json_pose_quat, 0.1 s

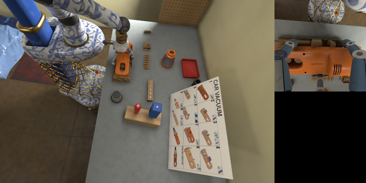R 356 -109 853, -8 6 -99, 45 89 2, 138, tips 0 -75 147, 64 37 147, -72 41 146. Base. Camera 433 -708 1582, 6 44 -90, 100 4 8
{"arm": {"position": [0.356, -0.109, 0.853], "rotation": [0.046, -0.228, -0.972, -0.021], "gripper": 0.138, "thumb": [0.000, -0.075, 0.147], "index": [0.064, 0.037, 0.147], "middle": [-0.072, 0.041, 0.146]}, "base": [0.000, 0.000, 0.000]}

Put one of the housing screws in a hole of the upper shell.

{"arm": {"position": [0.356, -0.109, 0.858], "gripper": 0.139, "thumb": [0.000, -0.074, 0.147]}}
